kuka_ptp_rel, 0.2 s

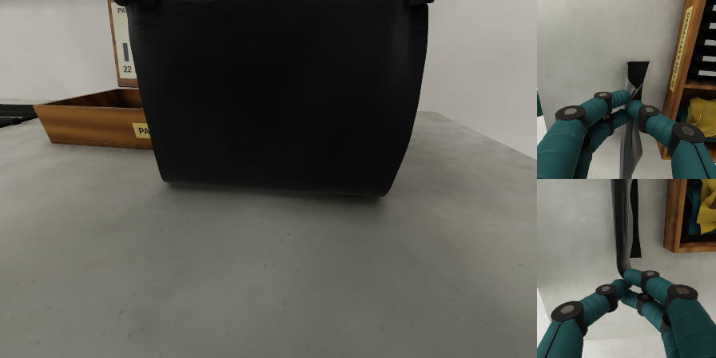R joints 132 56 -90 108 116 -81 77, 422 -66 200, 2 0 -100, 100 0 2, 0, tips 0 -7 146, 12 5 147, -12 0 145. L joints 140 70 -104 114 -59 79 65, 416 156 203, -2 0 -100, 100 0 -2, 0, tips 0 9 146, 12 -5 147, -12 -3 148. Torso joints 440. Base. Head 8 30. Camera 194 13 153, 86 12 -50, 14 -99 0

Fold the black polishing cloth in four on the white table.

R: PTP_REL {A1 -0.74, A2 0.54, A3 -0.33, A4 4.31, A5 -1.37, A6 2.08, A7 3.24}
L: PTP_REL {A1 -0.66, A2 1.08, A3 -0.39, A4 4.38, A5 -1.58, A6 -2.17, A7 2.77}
